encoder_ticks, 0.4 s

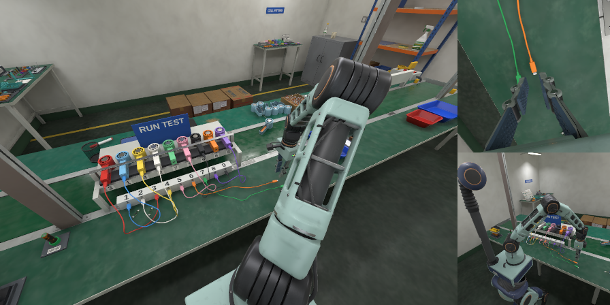R joints 58 42 18 97 -17 43 61, 397 -371 81, 1 0 -100, 100 -8 1, 24. Torso joints 324. Base. Camera -4 99 717, 67 -32 -67, -43 -90 0
2713,2529,2248,3152,1859,2539,2746,24,324,0,0,2048

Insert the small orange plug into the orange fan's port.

2693,2551,2233,3167,1852,2501,2763,24,324,0,0,2048
